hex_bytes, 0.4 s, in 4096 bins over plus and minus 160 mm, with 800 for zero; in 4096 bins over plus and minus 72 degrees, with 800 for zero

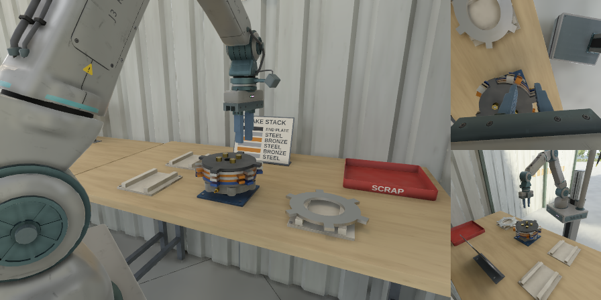R 47 150 669, 0 100 0, -65 0 -76, 30. Base. Camera 370, 0 27 96, 100 2 0

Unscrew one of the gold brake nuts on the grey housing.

4454558688027FF942B97800800800
